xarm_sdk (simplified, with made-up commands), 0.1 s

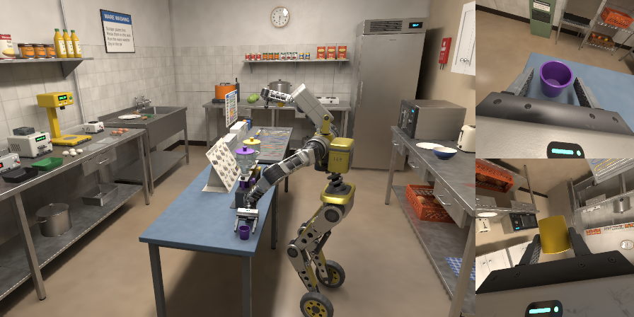R 504 -506 512, -24 -88 -41, 96 -26 0, 53. L 260 580 39, -24 88 -41, 97 26 -1, 80. Base. Camera -380 1786 875, 46 -83 -32, -88 -48 -2
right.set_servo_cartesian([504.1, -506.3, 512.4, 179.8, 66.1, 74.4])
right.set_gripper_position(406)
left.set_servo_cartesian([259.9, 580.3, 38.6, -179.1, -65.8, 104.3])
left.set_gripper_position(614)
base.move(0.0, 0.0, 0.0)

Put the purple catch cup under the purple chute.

right.set_servo_cartesian([503.6, -506.7, 512.7, 179.7, 66.1, 74.3])
right.set_gripper_position(329)
left.set_servo_cartesian([259.3, 581.7, 35.6, -179.1, -65.6, 104.3])
